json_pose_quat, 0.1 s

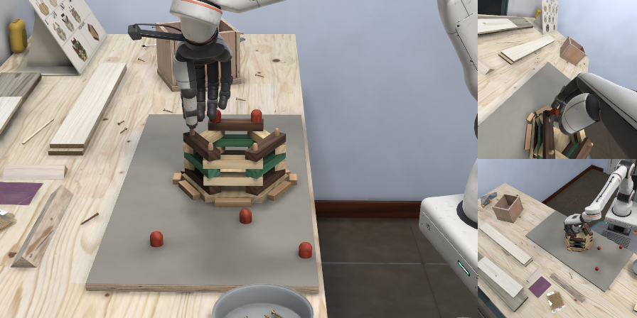R 636 -213 163, 0 0 -100, -16 -99 0, 15, tips 22 49 176, 30 87 178, 6 83 177, -18 80 173, -39 83 155. Base. Camera 829 1246 736, -18 -89 -42, -98 20 -1
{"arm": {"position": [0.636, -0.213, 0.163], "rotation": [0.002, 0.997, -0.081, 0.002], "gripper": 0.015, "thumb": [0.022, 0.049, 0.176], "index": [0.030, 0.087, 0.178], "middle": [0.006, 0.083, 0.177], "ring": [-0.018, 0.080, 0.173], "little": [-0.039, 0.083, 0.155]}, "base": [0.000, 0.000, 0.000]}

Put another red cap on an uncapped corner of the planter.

{"arm": {"position": [0.635, -0.213, 0.161], "rotation": [0.001, 0.997, -0.081, 0.002], "gripper": 0.000, "thumb": [0.023, 0.053, 0.175], "index": [0.030, 0.082, 0.177], "middle": [0.006, 0.083, 0.178]}}
